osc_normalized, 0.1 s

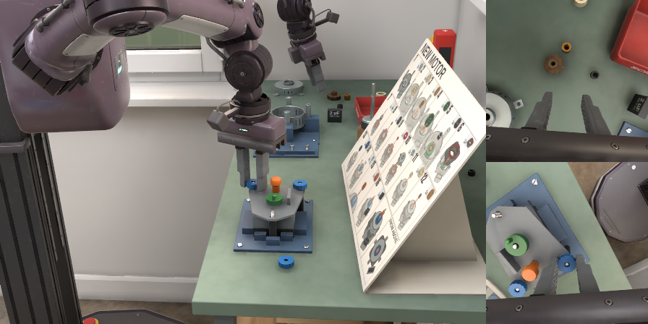R 382 -211 66, 0 0 -100, -84 55 0, 24. L 567 331 57, 29 6 -96, 22 -98 1, 40. Base. Camera 362 -1192 571, 0 90 -43, 100 -2 -4

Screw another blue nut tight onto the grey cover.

[0.000, 0.000, 0.000, 0.000, 0.000, -0.265, 1.00, 0.000, 0.000, 0.000, 0.000, 0.000, 0.000, 0.28, 0.000, 0.000, 0.000]
